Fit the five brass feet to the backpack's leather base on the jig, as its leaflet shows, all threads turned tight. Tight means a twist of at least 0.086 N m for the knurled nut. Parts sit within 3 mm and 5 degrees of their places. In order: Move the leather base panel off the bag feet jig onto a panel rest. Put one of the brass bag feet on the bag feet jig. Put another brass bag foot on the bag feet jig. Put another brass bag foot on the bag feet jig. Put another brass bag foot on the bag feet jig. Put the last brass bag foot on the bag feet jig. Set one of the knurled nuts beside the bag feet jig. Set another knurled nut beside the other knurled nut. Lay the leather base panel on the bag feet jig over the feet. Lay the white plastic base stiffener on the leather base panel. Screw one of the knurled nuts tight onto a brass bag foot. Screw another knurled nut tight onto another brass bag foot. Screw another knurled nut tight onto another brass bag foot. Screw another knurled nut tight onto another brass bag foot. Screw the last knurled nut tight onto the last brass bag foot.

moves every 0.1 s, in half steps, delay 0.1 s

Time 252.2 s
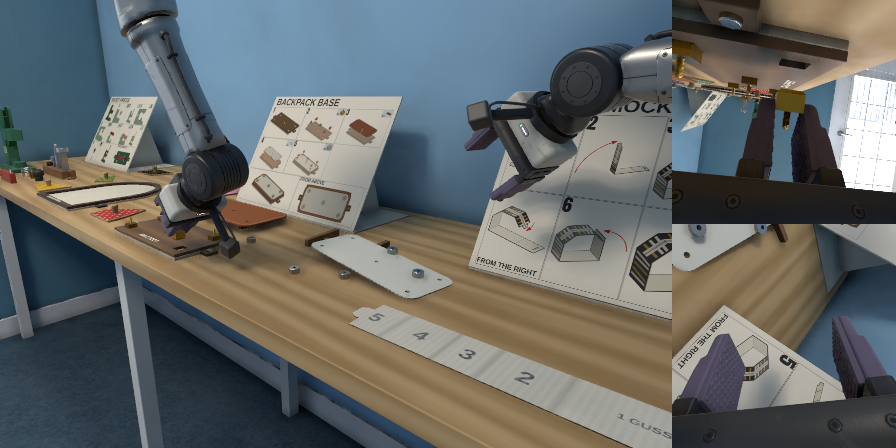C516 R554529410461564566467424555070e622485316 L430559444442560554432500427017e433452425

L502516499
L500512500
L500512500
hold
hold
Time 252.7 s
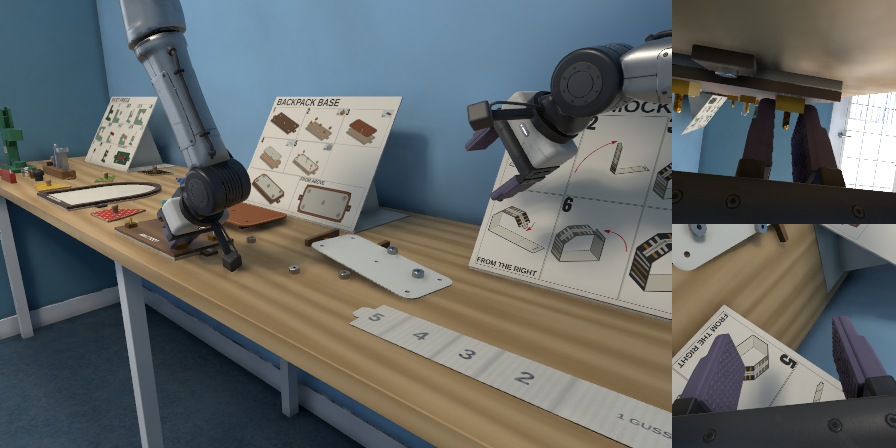C516 R554529410461564566467424555070e622485316 L430564444441560554432500427017e436457424

hold
L500500500502500499519
hold
hold
hold
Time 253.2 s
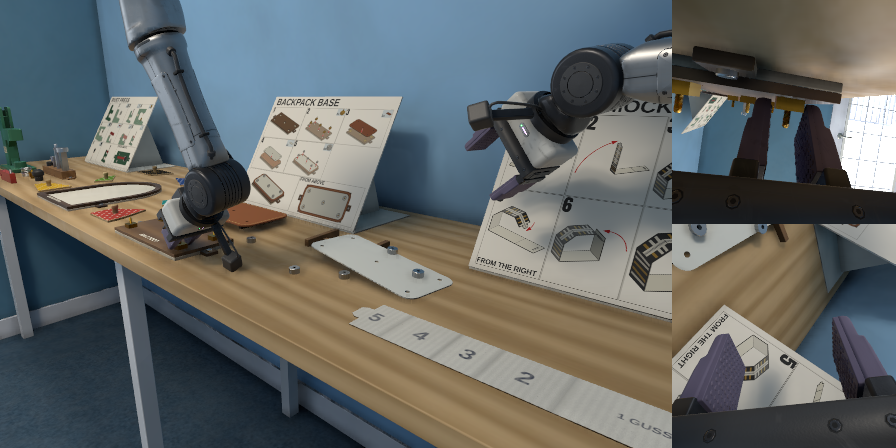C516 R554529410461564566467424555070e622485316 L430564444442560555432500427027e436457424

hold
hold
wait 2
L512470498500502500500
L530442496500506500497e474458509
L562446493500512500500e486474512
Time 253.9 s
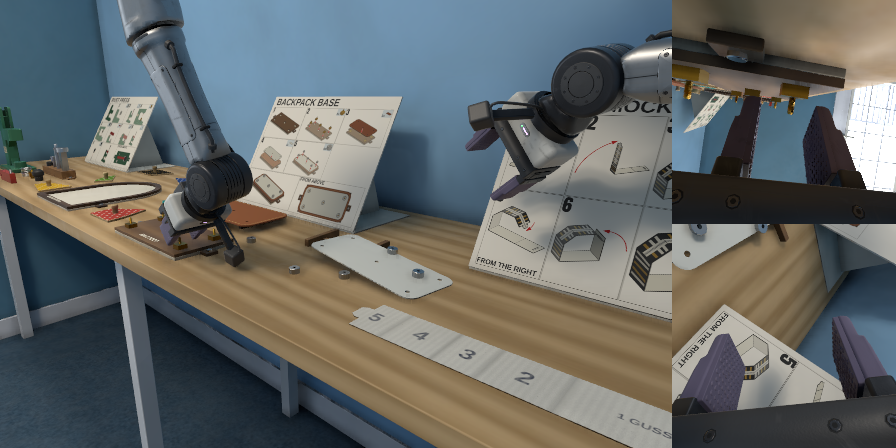C516 R555529410461564566467424555070e622485316 L432559444442560555431500428036e435455424

L592470488500516500500e508504509
L609484484500520500500e520522509
L614488483501520502500e529532510
L612490485501520502500e535538510
L612492485500520500500e539538512
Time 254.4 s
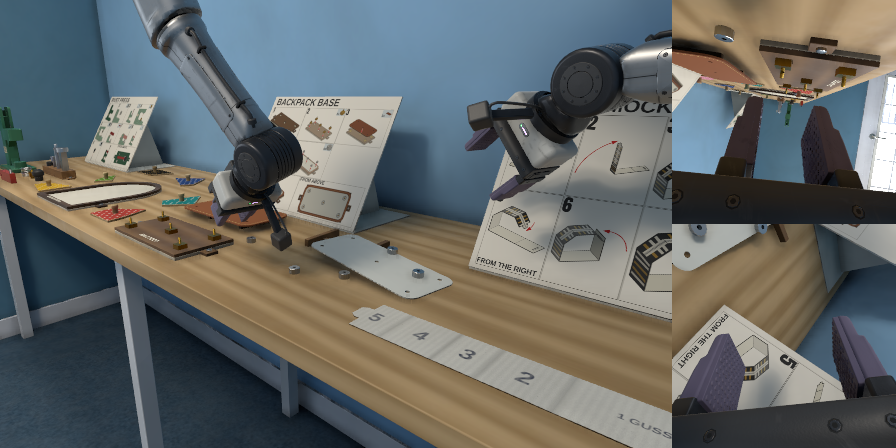C516 R554529410461564566467424555070e622485316 L458552440452560564420500440033e436455427

L611492483500520500500e541540512
L611490483500520500500e546542511
L612490485500520500500e549542511
L611490486500520500500e556542511
L611494483500520500500e561542511
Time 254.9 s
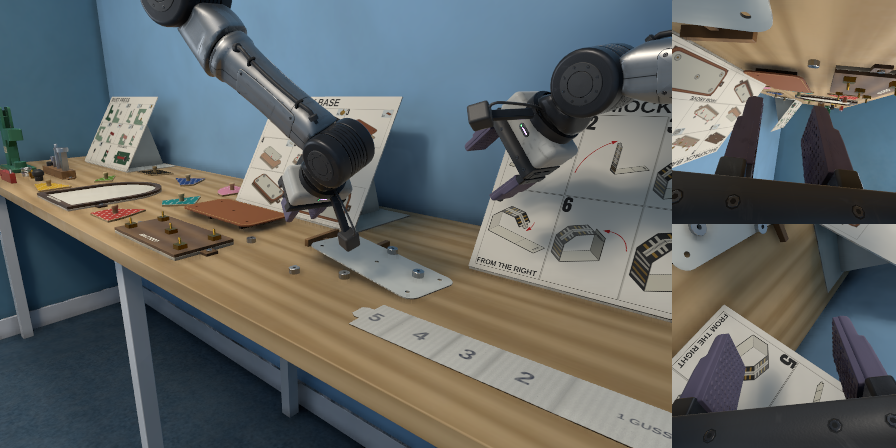C516 R554529410461564566467424555070e622485316 L488549436465561571410500456033e448466430

L611498483500520500500e567544509
L609504484500518500500e572546505
L605512485500516500500e575544500
L592520486500514500500e571538495
L571522488500510500500e559530493
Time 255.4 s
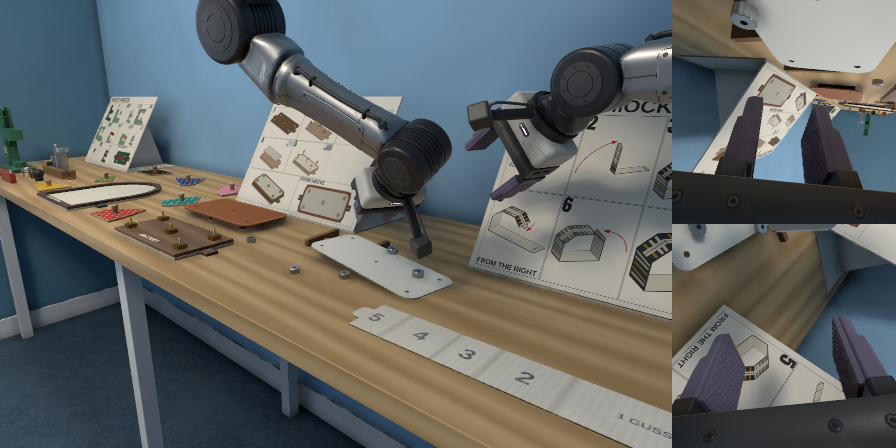C516 R554529410461564566467424555070e622485316 L518550432477560576404500472033e467478432

L539514494
hold
hold
hold
L498524510
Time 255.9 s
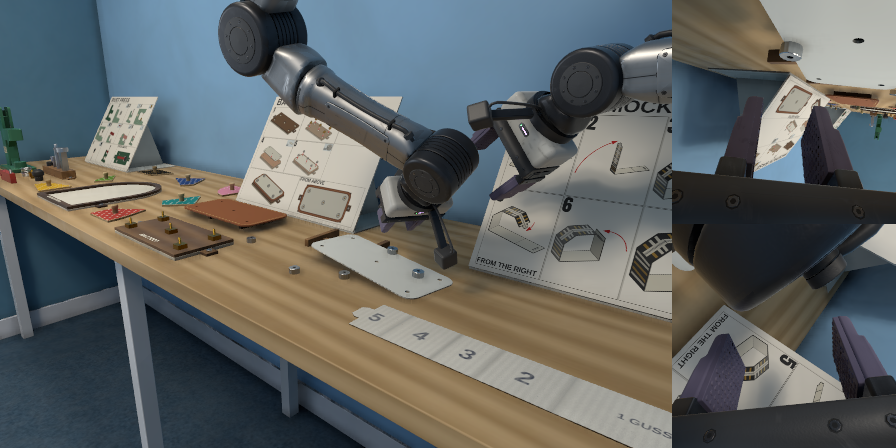C516 R554529410461564566467424555070e622485316 L525553431479560577403500474033e475482431

L497546521
L495548522
L495536519
L496520511
L500506503
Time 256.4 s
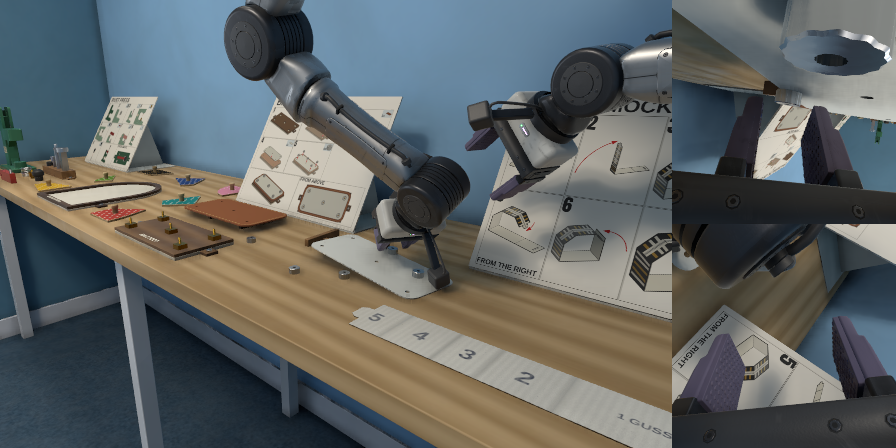C516 R554529410461564566467424555070e622485316 L524563435479560577403500474033e477484430

hold
L502500499502500499476
L500500500
L500500500500500500500
hold
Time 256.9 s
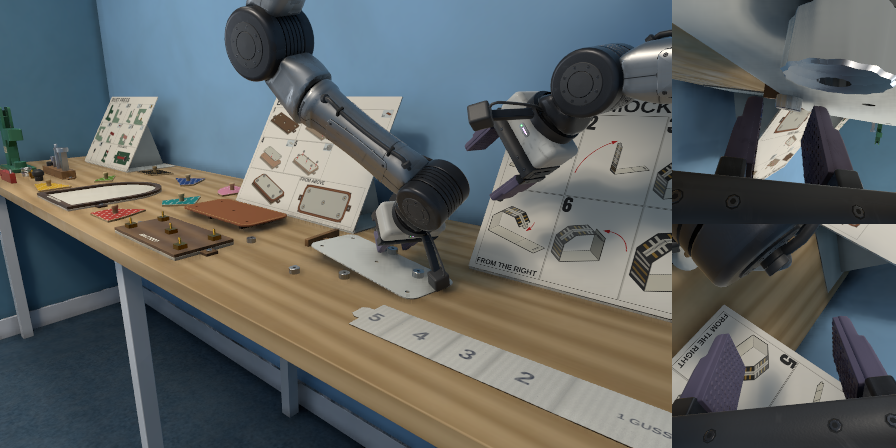C516 R554529410461564566467424555070e622485316 L524563435480560577403500474033e477484430

hold
hold
hold
hold
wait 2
L488472502
